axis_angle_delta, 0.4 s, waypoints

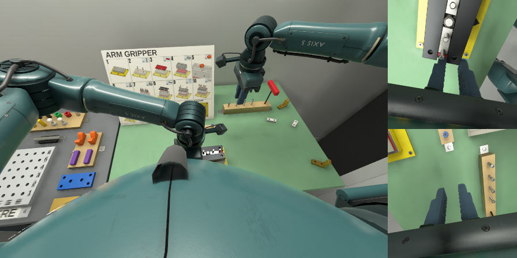R 479 -209 182, 0 0 -100, 100 0 0, 20. L 306 -22 95, 0 1 -100, -100 -1 0, 20. Base. Head -6 55. Camera 101 -8 559, 57 -6 -82, -11 -99 0

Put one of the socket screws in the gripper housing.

right position: 0.0 0.0 0.0; rotation: 0.57 -0.82 0.06 0.1
left position: 0.0 0.0 0.0; rotation: -1.00 0.03 -0.05 0.1; gripper: 3.5
base: 0.0 0.0 0.0
head: 0.0 -0.1
